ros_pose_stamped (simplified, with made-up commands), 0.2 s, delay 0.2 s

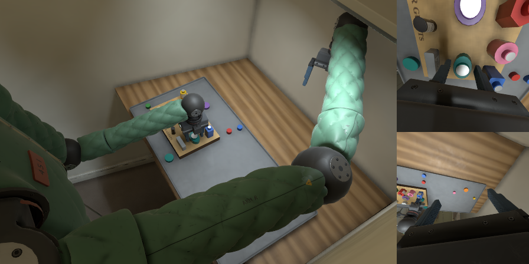R 974 -127 367, -24 -12 -96, 35 -93 3, 110. L 641 157 52, 1 0 -100, 97 -26 1, 55. Camera 233 -410 1085, 34 46 -82, 79 -61 -1
right_pose: {position: {x: 0.9739, y: -0.1271, z: 0.3670}, orientation: {x: 0.975, y: 0.176, z: -0.130, w: 0.041}}
right_gripper: {position: 0.1100}
left_pose: {position: {x: 0.6407, y: 0.1569, z: 0.0518}, orientation: {x: 0.794, y: 0.608, z: 0.003, w: 0.002}}
left_gripper: {position: 0.0546}

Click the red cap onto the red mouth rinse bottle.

right_pose: {position: {x: 0.9739, y: -0.1270, z: 0.3670}, orientation: {x: 0.975, y: 0.176, z: -0.130, w: 0.041}}
left_pose: {position: {x: 0.6587, y: 0.1512, z: 0.1107}, orientation: {x: 0.817, y: 0.577, z: 0.002, w: 0.002}}
